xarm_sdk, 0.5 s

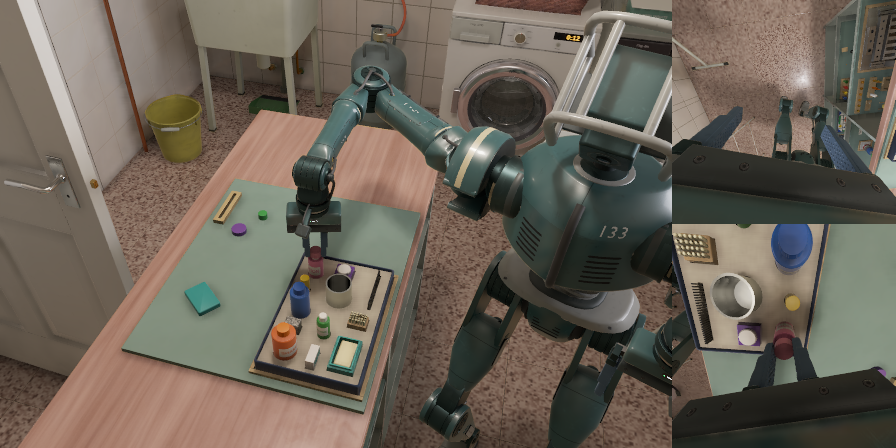R 265 -459 111, 0 1 -100, 62 -79 0, 24. L 362 206 278, 0 0 -100, 0 -100 0, 110. Base. Camera 960 125 1024, -59 -44 -68, -60 80 -1
right.set_servo_cartesian([265.4, -458.7, 111.4, -179.8, -0.4, 38.1])
right.set_gripper_position(184)
left.set_servo_cartesian([362.5, 205.7, 278.2, 180.0, 0.0, 0.0])
left.set_gripper_position(850)
base.move(0.0, 0.0, 0.0)

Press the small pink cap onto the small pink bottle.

right.set_servo_cartesian([265.8, -459.1, 103.8, -179.9, -0.4, 38.1])
right.set_gripper_position(147)
